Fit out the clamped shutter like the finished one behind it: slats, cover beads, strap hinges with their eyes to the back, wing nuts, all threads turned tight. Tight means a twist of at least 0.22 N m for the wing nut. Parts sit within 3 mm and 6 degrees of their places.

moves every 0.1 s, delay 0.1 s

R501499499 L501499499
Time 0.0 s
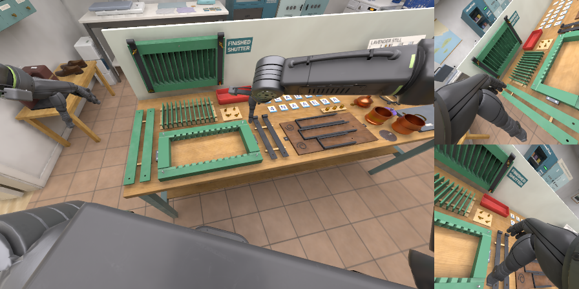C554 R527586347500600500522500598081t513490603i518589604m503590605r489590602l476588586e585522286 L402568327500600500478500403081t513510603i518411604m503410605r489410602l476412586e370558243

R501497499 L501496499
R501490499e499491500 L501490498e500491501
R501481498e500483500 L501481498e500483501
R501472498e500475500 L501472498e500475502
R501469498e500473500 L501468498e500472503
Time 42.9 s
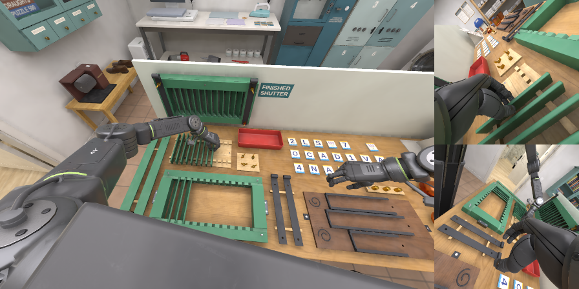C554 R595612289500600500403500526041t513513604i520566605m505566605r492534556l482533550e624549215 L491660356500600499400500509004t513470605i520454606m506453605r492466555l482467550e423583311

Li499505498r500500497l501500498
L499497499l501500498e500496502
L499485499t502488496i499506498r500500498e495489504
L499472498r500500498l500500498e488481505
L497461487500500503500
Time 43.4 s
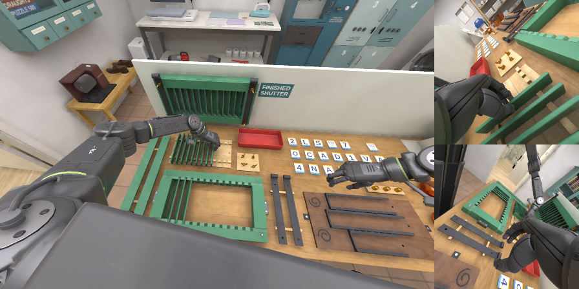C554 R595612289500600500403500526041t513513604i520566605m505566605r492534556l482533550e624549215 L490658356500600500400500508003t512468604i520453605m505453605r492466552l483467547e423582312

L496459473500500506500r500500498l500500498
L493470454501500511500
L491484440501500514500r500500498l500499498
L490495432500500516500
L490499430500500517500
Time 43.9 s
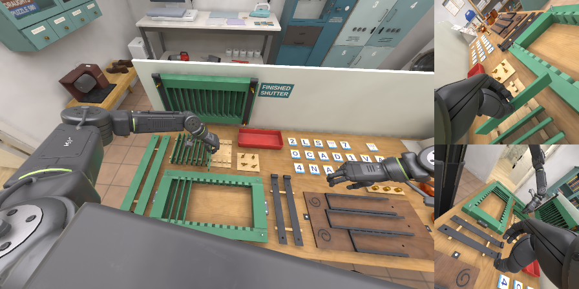C554 R595612289500600500403500526041t513513604i520566605m505566605r492534556l482533550e625549215 L488645340487599501401487508003t513468604i520453605m505453605r492466549l482467544e412569313

L490500430500500517500t501488496r500499499l500499499e497491501
L490500430500500517500e502496502
L490501429500500517500e507503503
L490501429500499517500e513509504
L490501430500499517500r499499499l500499499e519513506
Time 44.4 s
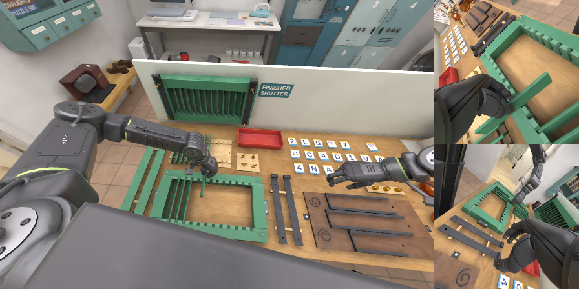C554 R595612289500600500403500526041t513513604i520566605m505566605r492534556l482533550e624549215 L483645310462593502408462508003t512468604i520453605m505453605r492465548l482466543e410566313

L489504434501500516500e523516506
L488514453501500511500
L488522475500500506500
L491520491
hold
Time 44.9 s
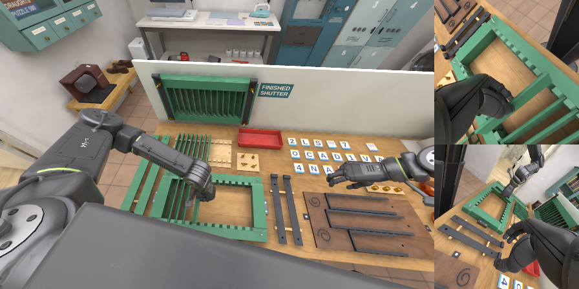C554 R595612289500600500403500526041t513513604i520566605m505566605r492534556l482533550e624549215 L478650289447585502416447507003t512468604i520453605m505453605r491465547l482465542e416572314

hold
hold
L499500499
L499500499500500501500
L497503500499501503500
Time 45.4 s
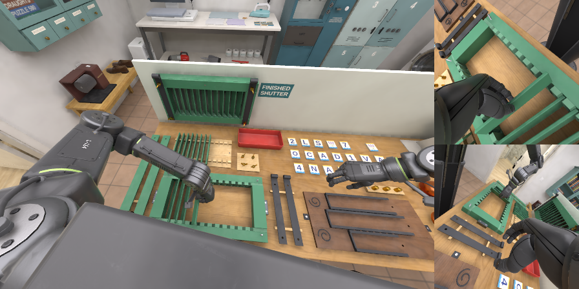C554 R595612289500600500403500526041t513513604i520566605m505566605r492534556l482533550e624549215 L477652289446584502416446507003t512468604i520453605m505453605r491465547l482465542e416574313

L496505501498501504500
L496505501
L498504500500500502500
L499503500
L500503501502501500500
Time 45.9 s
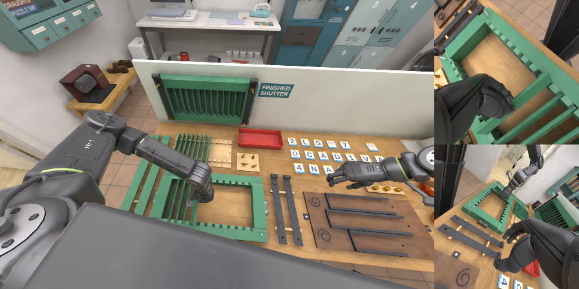C554 R595612289500600500403500526041t513513604i520566605m505566605r492534556l482533550e624549215 L476654289443582501418443509003t512468604i520453605m505453605r491465547l482465542e417574313

L501504501
L502505499
L499506498501501500500
L495506498
L490509499
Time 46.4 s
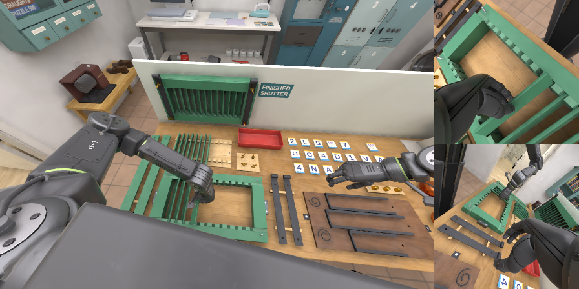C554 R595612289500600500403500526041t513513604i520566605m505566605r492534556l482533550e624549215 L477656289443582503419443509003t512468604i520453606m505453605r491465547l482465542e419576313

L487512500
L487514500
L488513500
L492509499
hold
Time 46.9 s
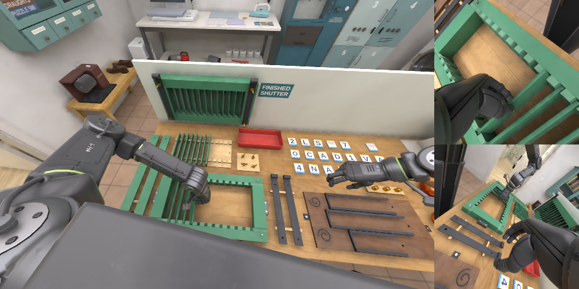C554 R595612289500600500403500526041t513513604i520566605m505566605r492534556l482533550e624549215 L472661290443582504418443509003t512468604i520453605m505453605r491465547l482465542e415577311

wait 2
Lt501491497i499505498m500504498
Lt500497499i500502499m500501499
Lt500501500i500499500m500499500
Lt500501500i500498500m500499500
Lt500502500i500498500m500498500
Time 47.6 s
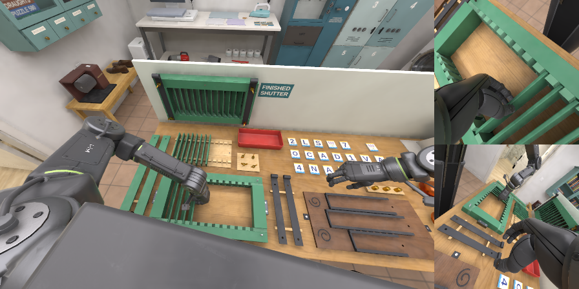C554 R595612289500600500403500526041t513513604i520566605m505566605r492534556l482533550e624549215 L472662290443582504418443509004t512469605i520453605m505452605r491465547l482465542e415578311

Lt500502500i500497500m500497500
Lt500504500i500496500m500496500
Lt500503500r500500501l500500501
Ll500501503
Lr500501505l501502505
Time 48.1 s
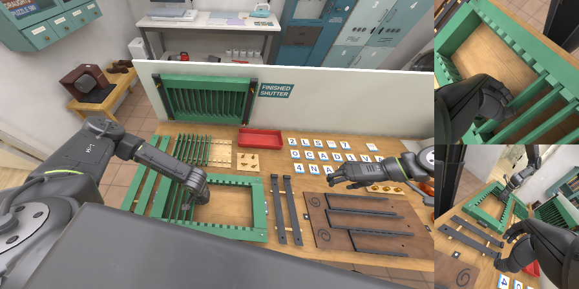C554 R595612289500600500403500526041t513513604i520566605m505566605r492534556l482533550e624549215 L472662290443582504418443509012t512473605i520448605m505448605r491465547l482465543e415578311

L500498500r500501504l500501503
L507488499l501502503
L514477500r500500502l501501502
L517468507500500497500l501501502
L514466519500500495500r500500502
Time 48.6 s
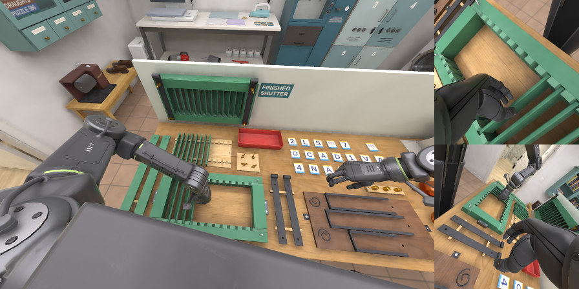C554 R596612289500600500403500526041t513513604i520566605m505566605r492534556l482533550e625549215 L474658290443582504418443509014t512474605i520447605m505448606r491466552l482467548e416577312

L510475537499500490500i500501500r500500502l500500501e487476503
L506487553499500486500l500500501e481477499
L504495563499499483500l500500501e480481496
L503498566499499482500r500500501
L503498567500499482500
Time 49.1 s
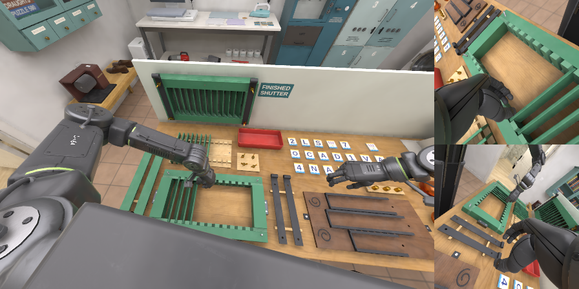C554 R595612289500600500403500526041t513513604i520566605m505566605r492534556l482533550e624549215 L479649306456590502411456510013t512474605i520448605m505448606r491466555l482467549e411567313

L503499567500500482500
L503499567500500482500
L503500567500500482500
L503500566500499482500
L503502564500499483500
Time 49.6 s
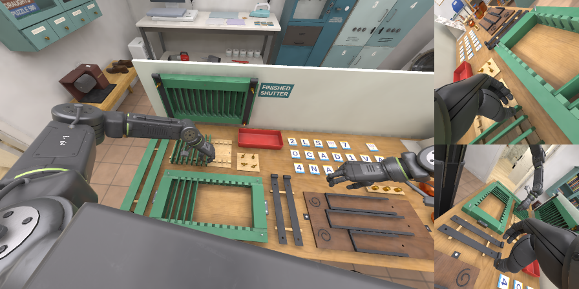C554 R595612289500600500403500526041t513513604i520566605m505566605r492534556l482533550e624549215 L482649336481598501402481510013t512474605i520448605m505448606r491466555l482467550e409567312

L502512550500500486500
L501524534500500490500
L501530516
L500529505e518518499
L500519499
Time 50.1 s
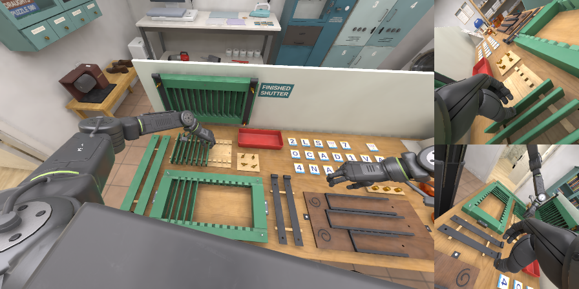C554 R595612289500600500403500526041t513513604i520566605m505566605r492534556l482533550e624549214 L484655356500600500400500509013t512474605i520448605m505448606r491466555l482467550e417578311

hold
hold
hold
L499500499
hold
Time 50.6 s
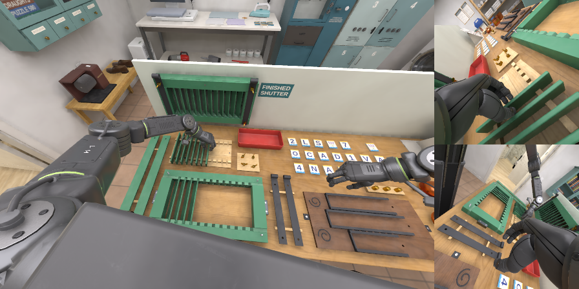C554 R595612289500600500403500526041t513513604i520566605m505566605r492534556l482533550e624549215 L484660357500600500400500509013t512474605i520448605m505448606r491466555l482467550e420580311

Lt500496500i500503500m500503500
Lt500494500i500505500m500506500
Li500505500
Lt500494500i500506500m500506500
Lt500498499i500503499m500501499
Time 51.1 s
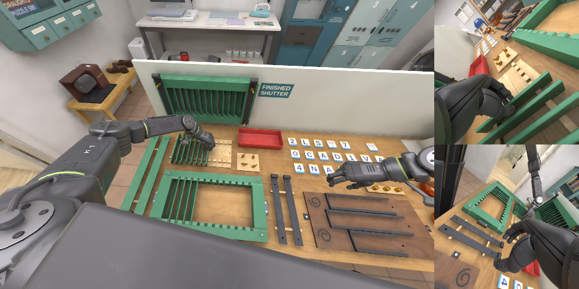C554 R595612289500600500403500526041t513513604i520566605m505566605r492534556l482533550e624549215 L484660357500600500400500509005t512470605i520452606m505452606r491466555l482467550e420581311

Lt501494498i499503499m500503498
Lt502489496i498504498m500505497r500500498l501499498
Lt502486495i498505498m500506497
Lr500500498
Li499507497r500500498l500500498
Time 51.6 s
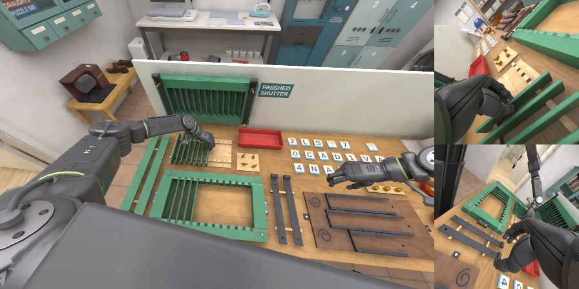C554 R595612289500600500403500526041t513513604i520566605m505566605r492534556l482533550e624549215 L484660357500600500400500509003t512468604i520453606m505453605r491466554l482467548e420581311

L499497499r500500498l500500498
L499488499t501488496r500500498
L499476498
L500463492500500501500i499506498r500500498l500500498
L500457482500500504500
